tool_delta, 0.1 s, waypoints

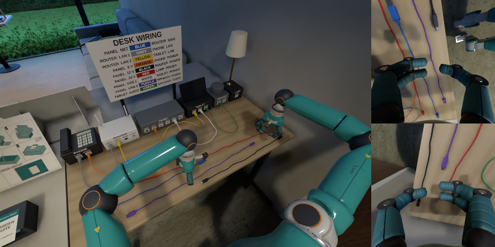R 409 666 559, 0 100 0, -75 1 66, 21, tips 0 -20 129, 12 18 130, -12 18 131. L -1 662 328, 1 100 -3, 21 -3 -98, 21, tips 0 20 130, 12 -18 131, -12 -18 131. Base. Camera 754, -1 72 69, 100 1 0

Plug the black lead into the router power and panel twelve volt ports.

R424451511500500527499t500500501i500501500m500501500 L569500520503501473501t500500500i500500500m500500500 B500500500
